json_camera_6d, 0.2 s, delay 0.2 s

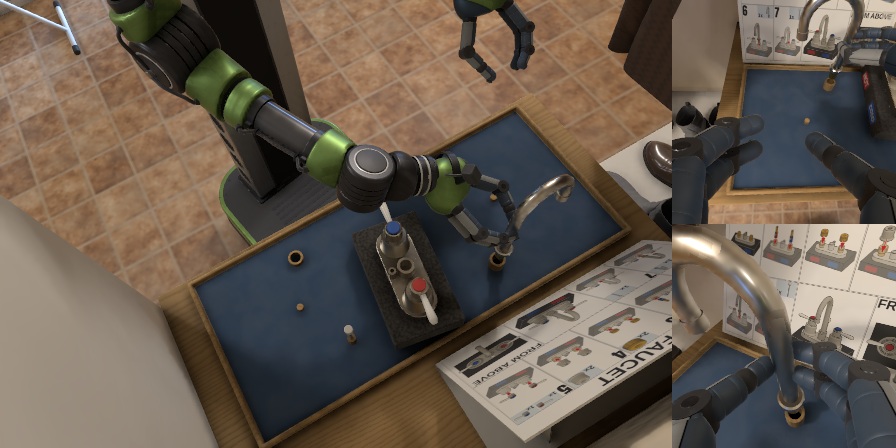R 260 5 819, 82 56 12, -50 80 -32, 11, tips 0 -15 144, 12 12 146, -12 13 147. L 269 -254 869, 38 89 25, -91 41 -7, 33, tips 0 26 146, 12 -24 147, -12 -24 146. Base. Camera 914, -12 -42 -90
{"right": {"position": [0.260, 0.005, 0.819], "rotation": [0.274, -0.200, -0.941, -0.504, 0.803, -0.318], "gripper": 0.011, "thumb": [0.000, -0.015, 0.144], "index": [0.012, 0.012, 0.146], "middle": [-0.012, 0.013, 0.147]}, "left": {"position": [0.269, -0.254, 0.869], "rotation": [0.168, 0.197, -0.966, -0.910, 0.408, -0.074], "gripper": 0.033, "thumb": [0.000, 0.026, 0.146], "index": [0.012, -0.024, 0.147], "middle": [-0.012, -0.024, 0.146]}, "base": [0.000, 0.000, 0.000]}

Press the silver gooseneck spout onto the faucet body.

{"right": {"position": [0.215, 0.003, 0.796], "rotation": [0.219, -0.218, -0.951, -0.539, 0.786, -0.304], "gripper": 0.000, "thumb": [0.000, 0.009, 0.132], "index": [0.012, -0.007, 0.137], "middle": [-0.012, -0.009, 0.137]}, "left": {"position": [0.269, -0.254, 0.869], "rotation": [0.168, 0.197, -0.966, -0.910, 0.408, -0.075], "gripper": 0.033, "thumb": [0.000, 0.026, 0.146], "index": [0.012, -0.024, 0.147], "middle": [-0.012, -0.024, 0.146]}, "base": [0.000, 0.000, 0.000]}
